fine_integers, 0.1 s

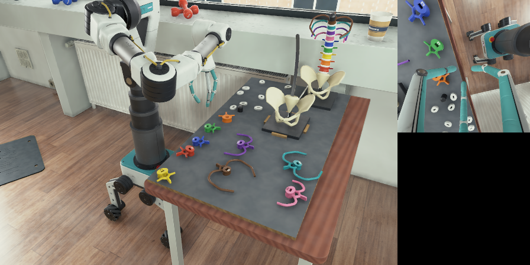R 346 2 827, 0 -1 -100, -70 72 0, 45, tips 0 -29 200, 25 15 200, -25 15 200. Base. Camera 926 -1019 1451, -43 71 -55, 87 50 -4
34633,201,82686,11833,-29033,92,4478,0,-2854,19983,2484,1450,19985,-2511,1463,19986,0,0,0

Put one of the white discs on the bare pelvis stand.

34056,2063,81196,12479,-28802,-41,4162,0,-2754,19983,2384,1350,19985,-2411,1363,19986,-1,-4,1
